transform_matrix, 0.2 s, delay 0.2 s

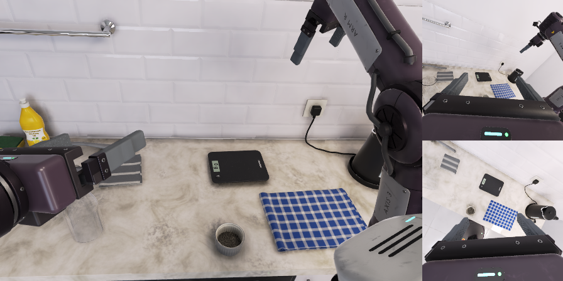R 380 -432 598, 27 -18 -95, -22 -97 12, 110. L 436 52 592, 31 -91 -27, -87 -39 32, 110. Camera 147 181 843, 49 -60 -64, -74 -67 5
right matrix: 0.939 -0.217 0.266 0.380 -0.173 -0.968 -0.181 -0.432 0.297 0.124 -0.947 0.598; gripper: 0.110
left matrix: 0.394 -0.866 0.309 0.436 -0.132 -0.386 -0.913 0.052 0.910 0.319 -0.266 0.592; gripper: 0.110

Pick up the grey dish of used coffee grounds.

right matrix: 0.942 -0.246 0.228 0.383 -0.196 -0.955 -0.223 -0.438 0.273 0.166 -0.948 0.597
